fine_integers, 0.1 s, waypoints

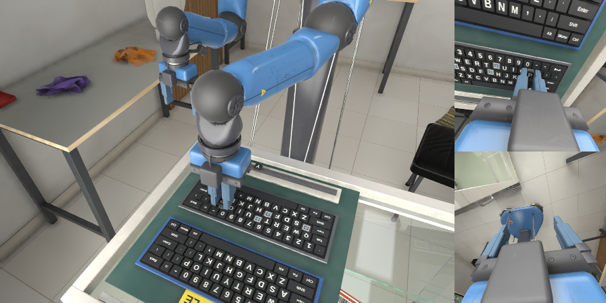R 438 -176 1017, 1 0 -100, 0 -100 0, 94. L 672 128 1032, 0 0 -100, 16 -99 0, 15. Base. Camera 978 360 1485, -62 -44 -66, -56 83 -2
43774,-17564,101664,31408,14,150,9400,67190,12837,103208,-31296,-2513,-42,1500,0,0,0

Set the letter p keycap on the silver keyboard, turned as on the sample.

43765,-17581,101665,31416,0,-2,9400,67064,12730,102522,-31319,-2287,-48,1214,41,-14,-3
